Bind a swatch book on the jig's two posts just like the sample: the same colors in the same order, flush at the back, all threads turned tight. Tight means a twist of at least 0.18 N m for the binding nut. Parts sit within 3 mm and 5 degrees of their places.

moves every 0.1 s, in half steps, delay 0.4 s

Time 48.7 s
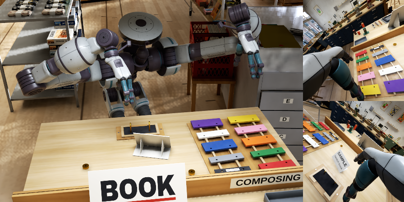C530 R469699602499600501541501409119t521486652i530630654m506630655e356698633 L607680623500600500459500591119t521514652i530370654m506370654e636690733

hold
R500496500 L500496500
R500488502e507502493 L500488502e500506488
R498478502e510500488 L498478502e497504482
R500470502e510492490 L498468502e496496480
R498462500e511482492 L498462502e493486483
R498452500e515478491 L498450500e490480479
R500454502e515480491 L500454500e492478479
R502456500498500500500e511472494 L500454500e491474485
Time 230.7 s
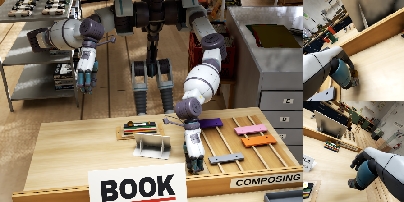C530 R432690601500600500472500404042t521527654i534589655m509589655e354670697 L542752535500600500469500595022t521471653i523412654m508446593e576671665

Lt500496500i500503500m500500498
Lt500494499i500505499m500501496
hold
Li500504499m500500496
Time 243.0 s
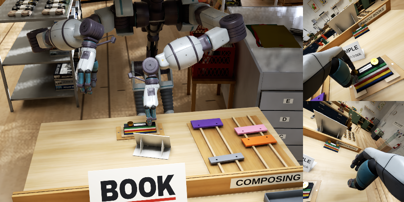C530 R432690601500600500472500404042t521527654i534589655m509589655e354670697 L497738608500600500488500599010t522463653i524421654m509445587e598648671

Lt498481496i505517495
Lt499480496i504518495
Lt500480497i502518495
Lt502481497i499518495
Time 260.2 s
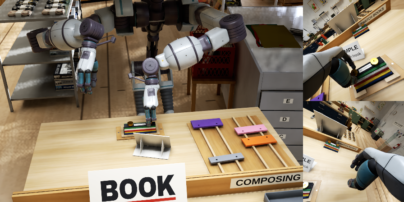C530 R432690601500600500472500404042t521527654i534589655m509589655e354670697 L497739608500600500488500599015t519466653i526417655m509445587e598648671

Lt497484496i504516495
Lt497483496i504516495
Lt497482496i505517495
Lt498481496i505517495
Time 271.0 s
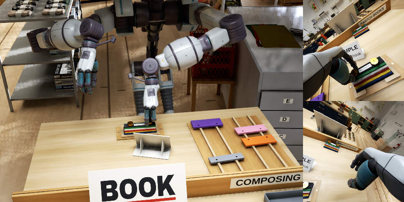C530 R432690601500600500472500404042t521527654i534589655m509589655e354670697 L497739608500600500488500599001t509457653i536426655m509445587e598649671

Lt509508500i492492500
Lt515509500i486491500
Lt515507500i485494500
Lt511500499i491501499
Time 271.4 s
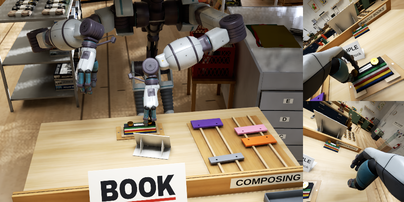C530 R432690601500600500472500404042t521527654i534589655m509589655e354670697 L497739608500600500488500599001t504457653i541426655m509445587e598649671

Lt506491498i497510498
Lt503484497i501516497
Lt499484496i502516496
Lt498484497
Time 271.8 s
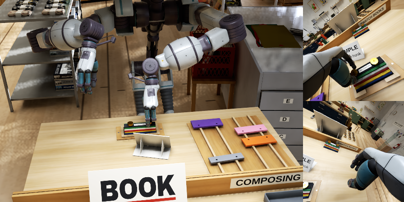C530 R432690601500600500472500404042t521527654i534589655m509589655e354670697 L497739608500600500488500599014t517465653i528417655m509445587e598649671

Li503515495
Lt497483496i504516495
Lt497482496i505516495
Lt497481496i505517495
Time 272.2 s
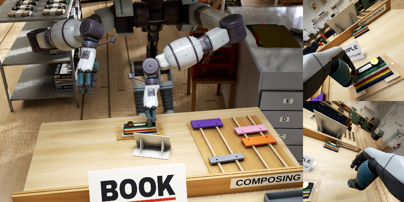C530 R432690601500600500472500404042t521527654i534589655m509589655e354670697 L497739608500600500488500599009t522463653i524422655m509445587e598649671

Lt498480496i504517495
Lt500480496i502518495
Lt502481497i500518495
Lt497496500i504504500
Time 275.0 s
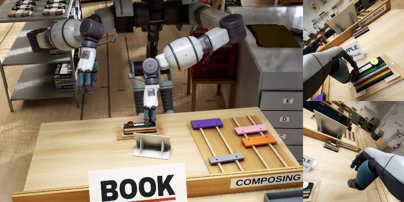C530 R432690601500600500472500404042t521527654i534589655m509589655e354670697 L497739608500600500488500599000t507455653i537427655m509445587e598649671

Lt515509500i485492500
Lt515506499i486496499
Lt510498499i492503499
Lt505489498i498511498
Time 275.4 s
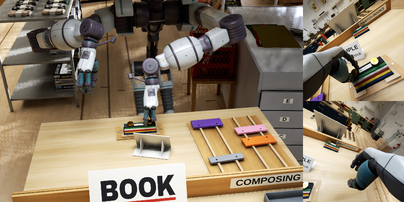C530 R432690601500600500472500404042t521527654i534589655m509589655e354670697 L497739608500600500488500599003t504458653i541425655m509445587e598649671

Lt502484497i501516497
Lt498484496i502516496
hold
Lt498484496i504515495
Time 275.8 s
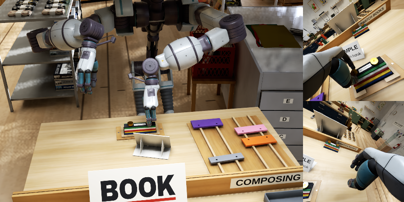C530 R432690601500600500472500404042t521527654i534589655m509589655e354670697 L497739608500600500488500599013t521465653i524419654m509445587e598649671

Lt497483496i505516495
Lt497482496i506516495
Lt498481496i505517495
Lt499480497i503518495
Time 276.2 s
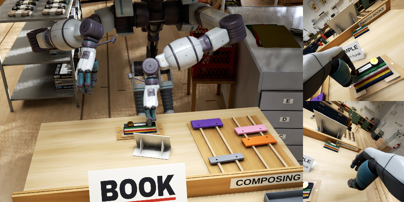C530 R432690601500600500472500404042t521527654i534589655m509589655e354670697 L497739608500600500488500599009t520462653i524422655m509445587e598649671

Lt501480497i501518495
Lt503481497i499518495
Lt497497500i503503500
Lt495500500i504500500
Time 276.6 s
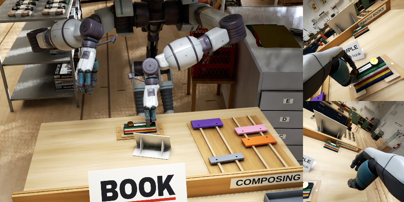C530 R432690601500600500472500404042t521527654i534589655m509589655e354670697 L497739608500600500488500599006t514460653i532423655m509445587e598649671

Lt495501500i504499500
Lt500504499i501497499
Lt507508500i494493500
L500502500t514510500i487491500
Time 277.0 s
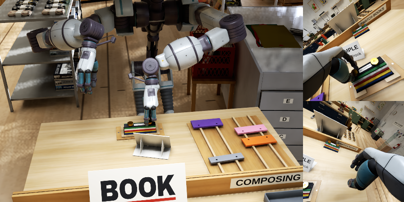C530 R433690601500600500472500404042t521527654i534589655m509589655e354670697 L497739608500600500488500599000t507456653i538427655m509445587e598649671

Lt516508500i485493500
Lt512501499i489499499
Lt506492498i495508498
Lt503485497i500515497
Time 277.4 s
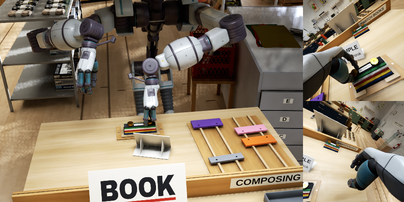C530 R432690601500600500472500404042t521527654i534589655m509589655e354670697 L497739608500600500488500599005t506459653i539424655m509445587e598649671

Lt502483497i501516497
Lt499485496i503515496
Lt498484496i504515496
Lt497484496i505516495
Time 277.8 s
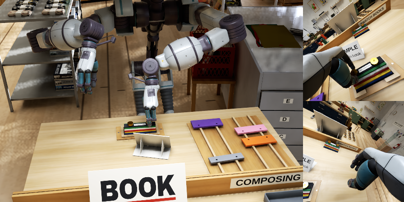C530 R432690601500600500472500404042t521527654i534589655m509589655e354670697 L497739608500600500488500599012t522464652i524419654m509445587e598649671

Lt497483496i505516495
Lt497482496i504517495
Lt498481496i503517495
Lt500480497i502518495
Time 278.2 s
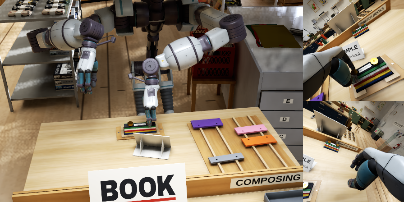C530 R432690601500600500472500404042t521527654i534589655m509589655e354670697 L497739608500600500488500599009t520462653i525422655m509445587e598649671

Lt502480497
Li499517495
Lt496499500i503501500
Lt495502500i505499500
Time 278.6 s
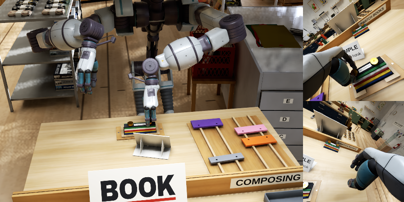C530 R432690601500600500472500404042t521527654i534589655m509589655e354670697 L497739608500600500488500599005t512460653i532424655m509445587e598649671

Lt497504500i503498500
Lt504507500i497494500
Lt511509500i489491500
Lt516509500i484491500
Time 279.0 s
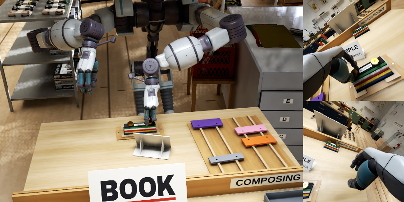C530 R433690601500600500472500404042t521527654i534589655m509589655e354670697 L497739608500600500488500599000t507455653i539427655m509445587e598649671

Lt514504500i487496500
Lt508496499i493505499
Lt504487497i499513497
Lt502483496i501517496
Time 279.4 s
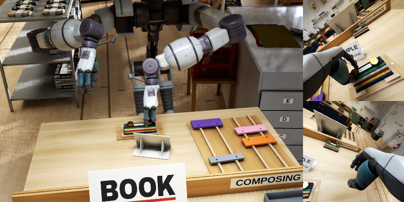C530 R432690601500600500472500404042t521527654i534589655m509589655e354670697 L497739608500600500488500599008t509461653i537421655m509445587e598649671

Lt498484496i502516496
Li503515496
Lt497484496i504515495
L500500500t497483496i505516495
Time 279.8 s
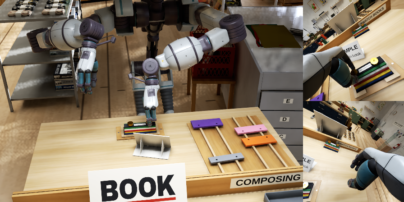C530 R432690601500600500472500404042t521527654i534589655m509589655e354670697 L497739608500600500488500599010t522463653i524421654m509445587e598649671

Lt497482496i505516495
Lt498481497i505517496
Lt499480497i503518495
Lt501480497i501518495
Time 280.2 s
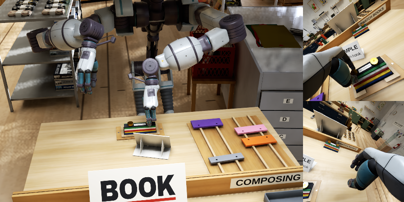C530 R432690601500600500472500404042t521527654i534589655m509589655e354670697 L497739608500600500488500599009t519462653i525422654m509445587e598649671

Li499517495
Lt497498500i503503500
Lt496501500i505500500
Lt496502500i504498500
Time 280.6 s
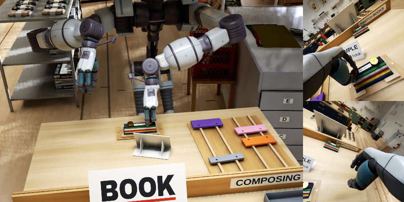C530 R432690601500600500472500404042t521527654i534589655m509589655e354670697 L497739608500600500488500599004t511459653i534425655m509445587e598649671

Lt501505500i499495500
Lt508508500i492492500
Lt515509500i486491500
Lt515507500i485494500
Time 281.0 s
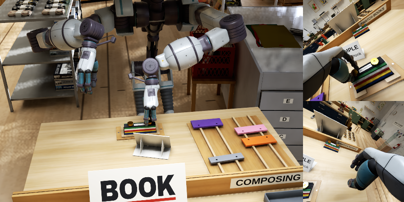C530 R433690601500600500472500404042t521527654i534589655m509589655e354670697 L497739608500600500488500599000t505456653i539427655m509445587e598649671

Lt511500499i491501499
Lt506491498i497510498
Lt503484497i501516497
Lt499484496i502516496
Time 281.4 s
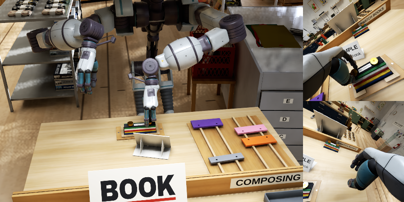C530 R432690601500600500472500404042t521527654i534589655m509589655e354670697 L497739608500600500488500599011t512463653i533419655m509445587e598649671

Lt498484496
Lt498484496i504515495
Lt497483496i504516495
Lt497482496i505516495
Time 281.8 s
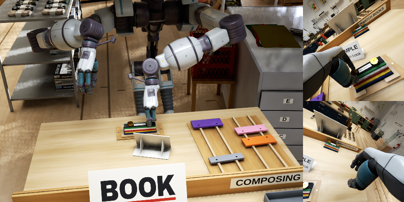C530 R432690601500600500472500404042t521527654i534589655m509589655e354670697 L497739608500600500488500599010t522463653i524421654m509445587e598649671

Lt498481496i504517495
Lt499480496i504517495
Lt501480497i502518495
Lt502481497i500518495
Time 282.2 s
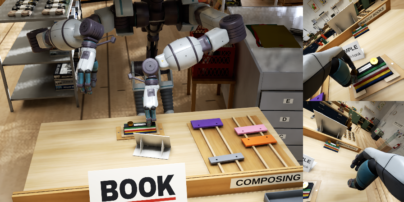C530 R432690601500600500472500404042t521527654i534589655m509589655e354670697 L497739608500600500488500599009t518462653i527422655m509445587e598649671

Lt497496500i503504500
Lt496499500i504501500
Lt495501500i504499500
Lt498503500i501497500
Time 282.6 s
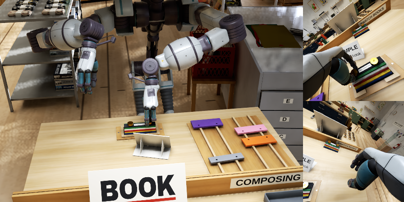C530 R432690601500600500472500404042t521527654i534589655m509589655e354670697 L497739608500600500488500599003t510458653i535425655m509445587e598649671

Lt505507500i495493500
Lt513510500i488491500
Lt517509500i485492500
Lt513503499i488498499
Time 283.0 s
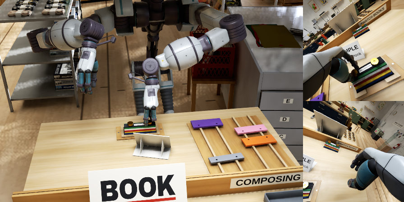C530 R433690601500600500472500404042t521527654i534589655m509589655e354670697 L497739608500600500488500599000t505456653i541427655m509445587e598649671

Lt507494498i494506498
L500500500t503486497i499514497
Lt502483497i501516497
Lt498484497i502515497
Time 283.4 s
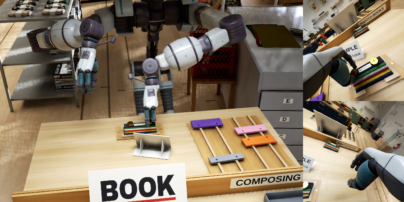C530 R432690601500600500472500404042t521527654i534589655m509589655e354670697 L497739608500600500488500599013t516465653i530418655m509445587e598649671

Li504515496
Lt497484496
Lt497483496i505516495
Lt498482496i505517495
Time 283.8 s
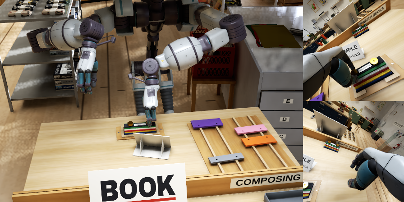C530 R432690601500600500472500404042t521527654i534589655m509589655e354670697 L497739608500600500488500599009t522463653i523421654m509445587e598649671

Lt498481496i505517495
Lt499480496i503518495
Lt501480497i500518495
Li498517495
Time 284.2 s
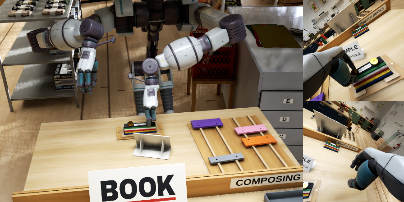C530 R432690601500600500472500404042t521527654i534589655m509589655e354670697 L497739608500600500488500599008t517462653i527422655m509445587e598649671

Lt496498500i503502500
Lt495501500i505499500
Lt496502500i504498500
Lt502506500i498495500
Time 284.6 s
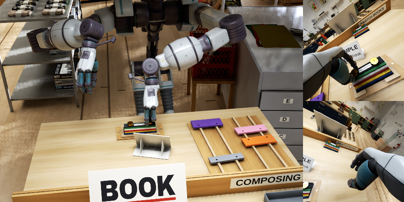C530 R432690601500600500472500404042t521527654i534589655m509589655e354670697 L497739608500600500488500599001t509457653i536426655m509445587e598649671

Lt510509500i491492500
Lt516510500i485491500
Lt515506500i486495500
Lt510498499i492502499
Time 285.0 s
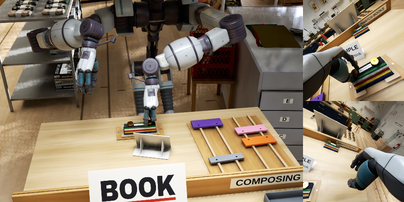C530 R433690601500600500472500404042t521527654i534589655m509589655e354670697 L497739608500600500488500599000t504456653i541426655m509445587e598649671

Lt505489498i498511498
L500500500t502483496i501517496
Lt498484496i502516496
Li503515496
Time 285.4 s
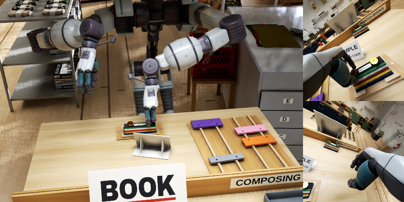C530 R432690601500600500472500404042t521527654i534589655m509589655e354670697 L497739608500600500488500599014t518466653i527417655m509445587e598649671

Lt498484496
Lt498483496i505516495
Lt497482496i505516495
Lt497481496i505517495
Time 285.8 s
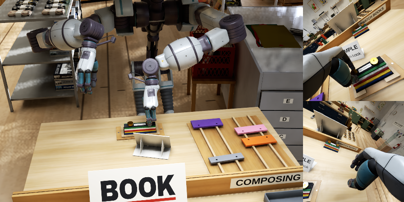C530 R432690601500600500472500404042t521527654i534589655m509589655e354670697 L497739608500600500488500599009t521462653i524421654m509445587e598649671

Lt498480497i503518495
Li502518495
Lt503481497i500518495
Lt497497500i503503500
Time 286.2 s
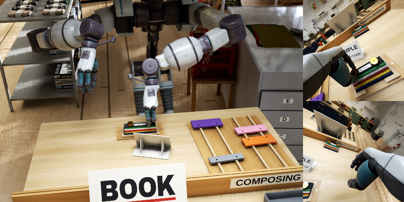C530 R432690601500600500472500404042t521527654i534589655m509589655e354670697 L497739608500600500488500599008t516461653i529422655m509445587e598649671

Lt495500500i503500500
Lt495502500i504499500
Lt499504500i500496500
Lt507508500i494493500
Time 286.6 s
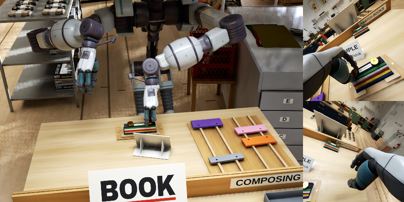C530 R433690601500600500472500404042t521527654i534589655m509589655e354670697 L497739608500600500488500599000t508456653i538427655m509445587e598649671

Lt514510500i487491500
Lt516508500i485493500
Lt511502499i489499499
Lt506492498i495508498
